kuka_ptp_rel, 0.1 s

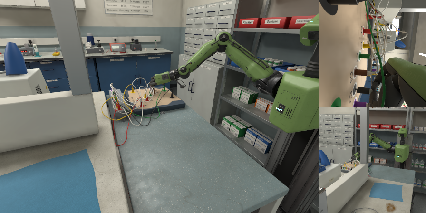R joints -34 133 98 -30 79, 640 -487 68, 50 -70 -52, 86 48 18, 0, tips 15 37 107, 19 52 108, 7 46 62, -10 43 56. Torso joints 458. Base. Camera 814 493 411, -20 -87 -45, -97 22 1

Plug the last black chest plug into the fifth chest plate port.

PTP_REL {A1 -0.51, A2 0.27, A3 -0.20, A4 -0.12, A5 0.52}
